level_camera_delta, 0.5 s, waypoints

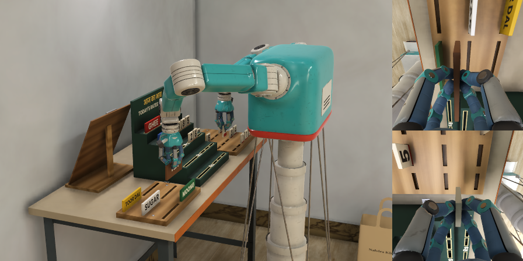R 122 715 2419, 0 100 -1, 40 -1 -92, 8, tips 0 -10 123, 12 0 123, 0 12 123, -10 0 122. L -95 695 1877, 1 100 0, -92 1 -39, 9, tips 0 10 122, 12 0 123, 0 -13 122, -10 0 123. Base. Camera 1618, 0 29 96, 100 1 0

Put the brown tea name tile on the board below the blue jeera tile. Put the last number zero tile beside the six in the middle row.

R425461450500500500492t500515491i477500486m500476485r520501487 L505478648500500500491t500485491i477500485m500522486r523500485 B500500500
